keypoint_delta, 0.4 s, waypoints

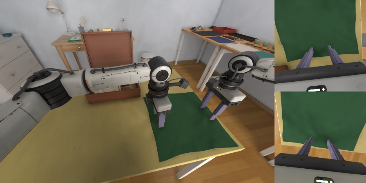R 344 412 312, 0 100 0, -15 0 99, 60. L 98 411 274, 14 99 2, 16 0 -99, 60. Base. Head 0 42. Camera 432, 0 67 74, 100 0 0

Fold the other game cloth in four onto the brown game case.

R500507500500499500500499500 L500506500500500500500500500 B500500500
